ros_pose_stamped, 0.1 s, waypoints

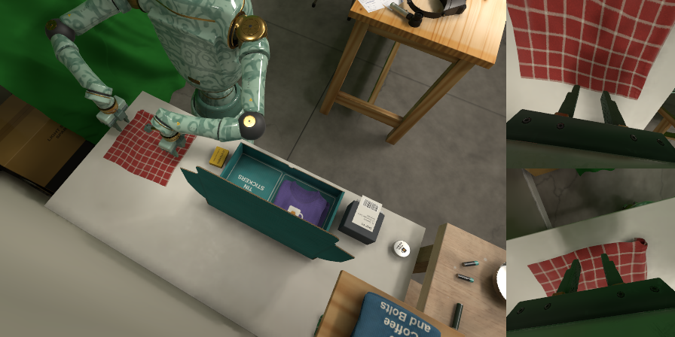R 470 -155 828, -1 -1 -100, -100 2 1, 39. L 458 113 830, 0 0 -100, -100 -4 0, 40. Base. Camera 792 599 1864, -36 -17 -92, -46 89 2
right_pose: {position: {x: 0.4701, y: -0.1551, z: 0.8281}, orientation: {x: 0.702, y: -0.712, z: 0.001, w: 0.005}}
right_gripper: {position: 0.0386}
left_pose: {position: {x: 0.4582, y: 0.1132, z: 0.8299}, orientation: {x: 0.720, y: -0.694, z: 0.001, w: 0.002}}
left_gripper: {position: 0.0399}
base: {forward: 0.0000, left: 0.0000, turn_left: 0.000}

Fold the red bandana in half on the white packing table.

right_pose: {position: {x: 0.4693, y: -0.1558, z: 0.8115}, orientation: {x: 0.702, y: -0.712, z: 0.001, w: 0.005}}
left_pose: {position: {x: 0.4565, y: 0.1128, z: 0.8134}, orientation: {x: 0.707, y: -0.708, z: -0.003, w: -0.003}}
base: {forward: 0.0000, left: -0.0003, turn_left: 0.000}
